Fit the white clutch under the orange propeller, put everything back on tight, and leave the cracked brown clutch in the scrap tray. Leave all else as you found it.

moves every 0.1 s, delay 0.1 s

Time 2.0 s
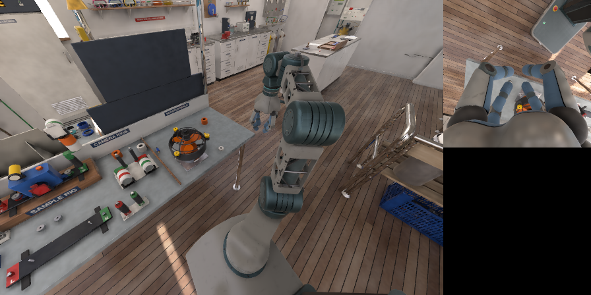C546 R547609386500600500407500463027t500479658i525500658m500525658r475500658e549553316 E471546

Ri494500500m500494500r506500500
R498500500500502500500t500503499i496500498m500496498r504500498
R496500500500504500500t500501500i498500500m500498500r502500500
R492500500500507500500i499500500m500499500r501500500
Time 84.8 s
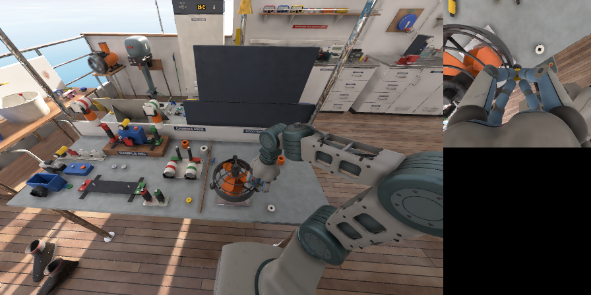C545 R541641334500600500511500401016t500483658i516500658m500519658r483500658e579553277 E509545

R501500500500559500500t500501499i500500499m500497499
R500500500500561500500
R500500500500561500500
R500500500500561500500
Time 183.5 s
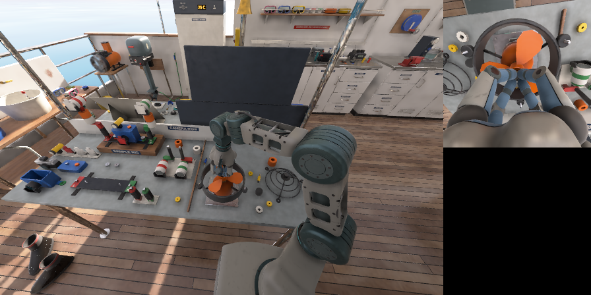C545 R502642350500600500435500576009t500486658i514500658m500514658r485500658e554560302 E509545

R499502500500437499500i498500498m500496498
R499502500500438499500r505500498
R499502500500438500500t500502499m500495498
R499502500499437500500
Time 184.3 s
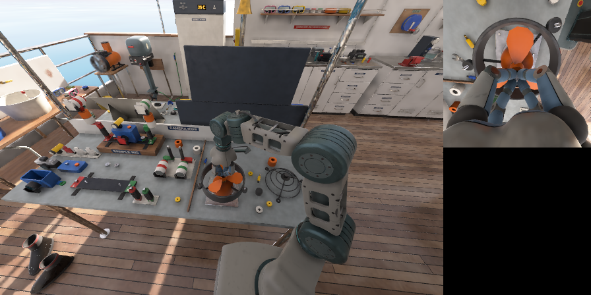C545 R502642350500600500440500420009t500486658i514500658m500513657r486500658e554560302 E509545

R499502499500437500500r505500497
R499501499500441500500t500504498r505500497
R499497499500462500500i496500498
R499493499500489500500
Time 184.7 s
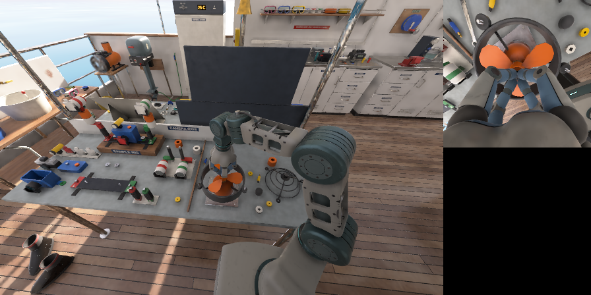C545 R502642350500600500523500403008t500486658i514500658m500513658r487500657e553560302 E509545

R500493499500522500500r503500499
R500497500500547500500t500500499i499500500m500499500r499500501
R500500501500558500500t500499500i500500501m500501500
R500500500500561500500m500501500
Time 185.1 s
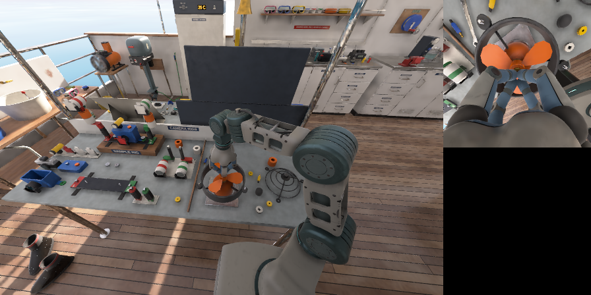C545 R502640350500600500502500400005t500488657i513500657m500512657r488500657e554560302 E509545

R500500500500561500500r499500500
R500500500500561500500i500500499e500504499
R500500500500561500500
R500500500500561500500
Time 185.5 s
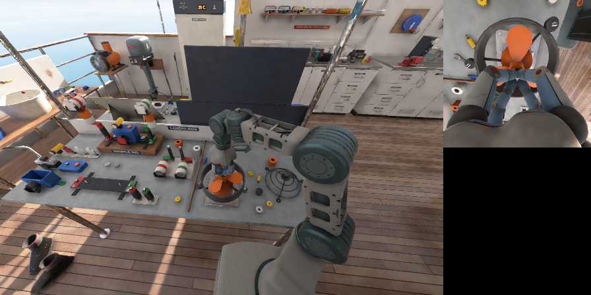C545 R502640350500600500423500436007t500487657i513500658m500513657r487500657e554560302 E509545

R500500500500561500500
R500500500500561500500
R500500500500561500500
R500500500500561500500
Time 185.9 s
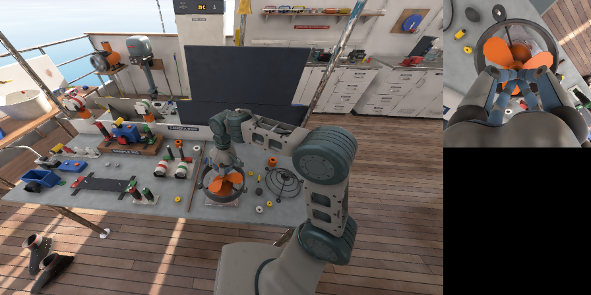C545 R502640350500600500402500520007t500487657i513500657m500513657r487500657e554560302 E509545

R500500500500561500500
R500500500500561500500
R500500500500561500500e501502499
R500500500500561500500
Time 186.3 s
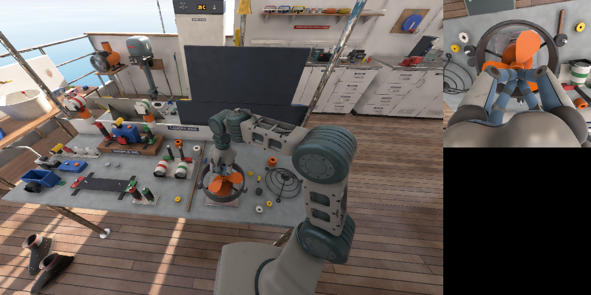C545 R502640350501600500454500589007t500487657i513500657m500513657r487500657e553560302 E509545

R501500500500561501500
R500500500500561501500
R500500500500561500500
R500500500500561500500e500504499
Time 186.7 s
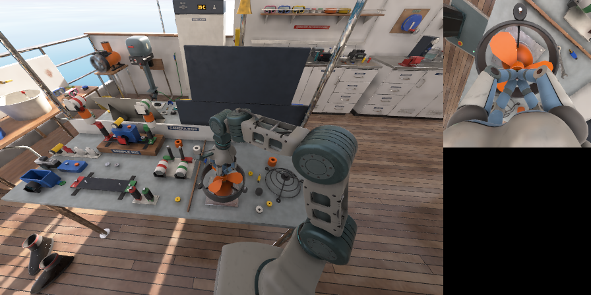C545 R502640350500600500540500592007t500487657i513500657m500513657r487500657e554560302 E509545

R500500500500561500500
R501500500500561500500
R500500500500561500500
R499500500500557500500
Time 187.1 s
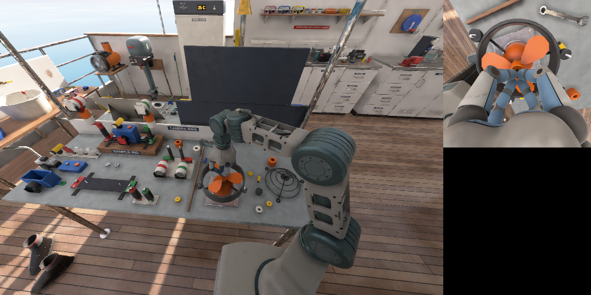C545 R502640350500600500597500526007t500487657i513500657m500513657r487500657e554561302 E509545

R500499499501536500500
R500500500500514500500
hold
hold
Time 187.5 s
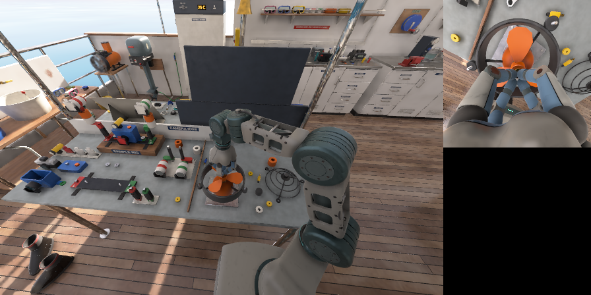C545 R502640350500600500596500472007t500487657i513500657m500513657r487500657e554561302 E509545

R501505500
R501509500501495500500
R500508500501475500500
R500503500500452500500
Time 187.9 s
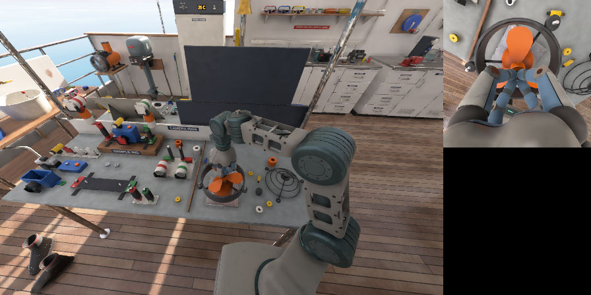C545 R502642350500600500597500474007t500487657i513500657m500513657r487500657e554561302 E509545

R499503500499441499500
R499503500500438499500
R500503499500438500500m500499500r501500500e500503499
R500502499499438500500i499500500m500498500
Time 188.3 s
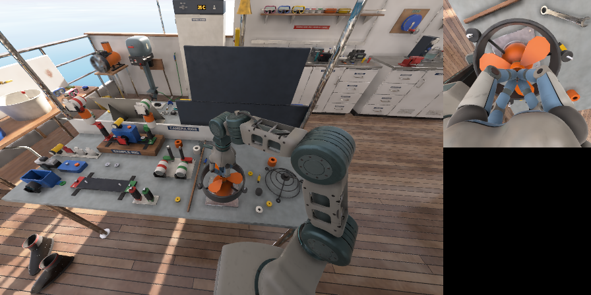C545 R502642350500600500588499548008t500487657i514500657m500514657r486500658e553560302 E509545

R500502500499438500500i499500501
R499502500500438500500t500500501r502500500
R499502500500438500500i498500500m500497499
R499502500500438500500i497500499r503500499
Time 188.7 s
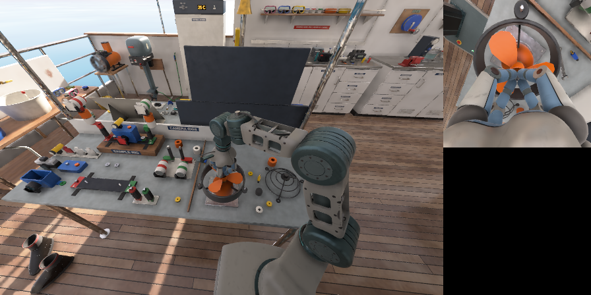C545 R502642350500600500517500599009t500487658i514500658m500515658r485500658e554561302 E509545

R499502500500438499500m500496499
R499502500500438499500t500501499r504500498
R499502500499438500500
R499502500499438500500m500496498e500504500
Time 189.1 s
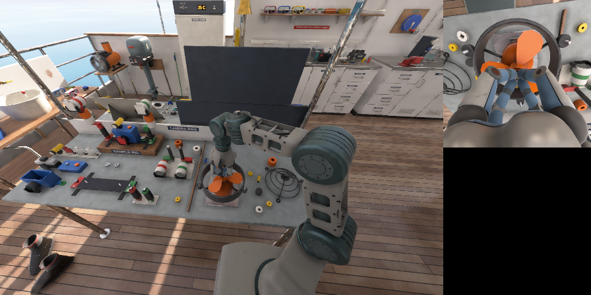C545 R502642350500600501434500575009t500486658i514500658m500514658r485500658e553560302 E509545

R499502499500438500500t500502499i497500498r505500498
R499502499500438500500
R499502500500438499500i497500498m500496498
R499502499500438499500i496500498
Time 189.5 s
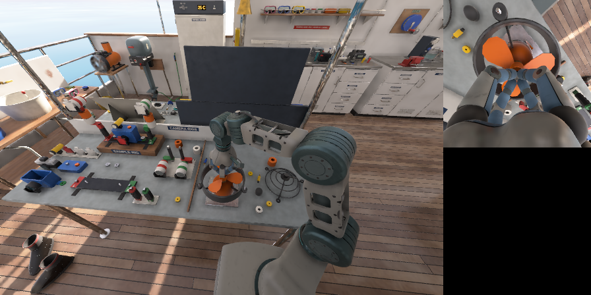C545 R502642350500600500400500496008t500486658i514500658m500513658r485500658e554561302 E509545

R499502499500438500500t500503499r505500497
R499502499500438500500r506500497
R499502499500438500500
R499502499500438500500t500503498i495500498
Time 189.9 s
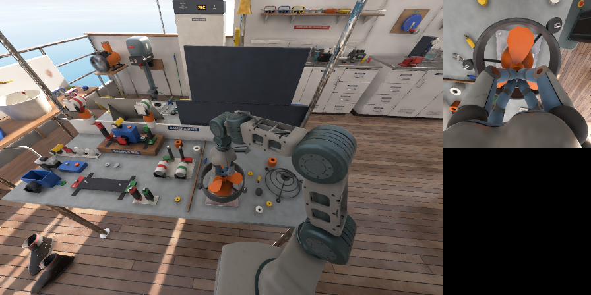C545 R502642350500600500441500420008t500486658i514500658m500513658r486500658e553560302 E509545

R499502499500438500500t500504498
R499501499500442499500r506500497e498502500
R499496499500463499500
R499492499500489500500i494500497
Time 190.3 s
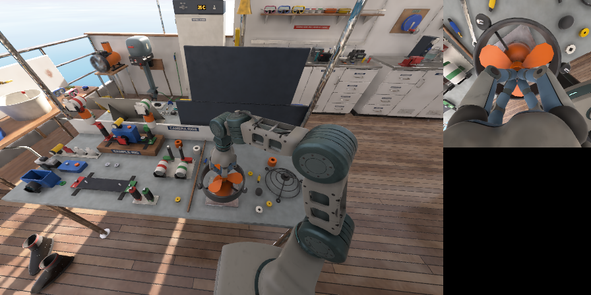C545 R502642350500600500523500403008t500486658i514500658m500513658r486500658e553559302 E509545

R499493500500520500500m500497498
R500497500500543500500t500499500i499500499m500500499r500500501
R500500500500554500500i501500500m500501500r499500500
R500500500500557501500r499500501
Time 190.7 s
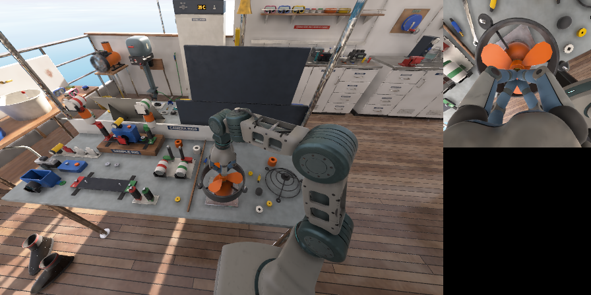C545 R502639350501600500504500400005t500488657i512500657m500512657r488500657e554559302 E509545

R500500500500557500500
R500500500500557500500
R500500500500557500500
R500500500500556500500
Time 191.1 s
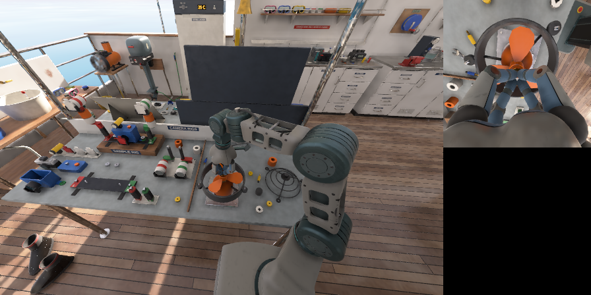C545 R502639350500600500429500429007t500487657i513500657m500513657r487500658e554558302 E509545

R500500500500556500500
R500500500500557500500
R500500500500557500500
R500500500500557500500
